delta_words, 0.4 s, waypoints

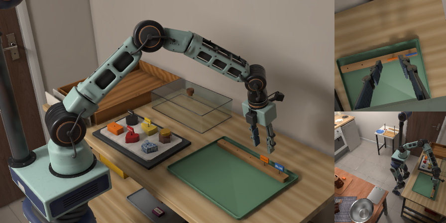R 294 832 1216, 18 97 15, 64 0 -77, 50. Base. Camera 947, -2 49 87, 100 5 0

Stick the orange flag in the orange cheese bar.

R right 5 down 47 near 1 tipnear 1 cw 1 tipright 2 B500500500
